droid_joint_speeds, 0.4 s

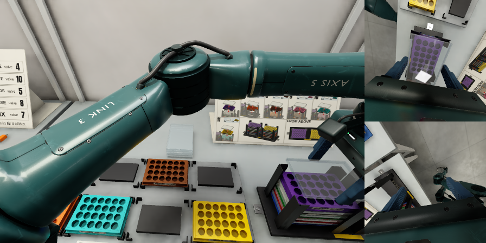R joints 106 101 -83 131 -76 109 -61, 260 -402 166, 0 1 -100, -100 -5 0, 104. L joints 100 -18 -86 64 -82 96 10, 397 -173 150, 1 2 -100, 95 31 1, 85. Torso joints 362. Base. Head 21 39. Camera 110 30 443, 73 27 -62, 35 -94 0

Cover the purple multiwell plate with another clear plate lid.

[0.00, 0.00, 0.00, 0.00, 0.00, 0.00, 0.00, 0.06, -0.03, 0.00, -0.03, 0.01, -0.02, -0.03, 0.00, 0.31, 0.000, 0.000, 0.000, 0.000, 0.00, 0.00]
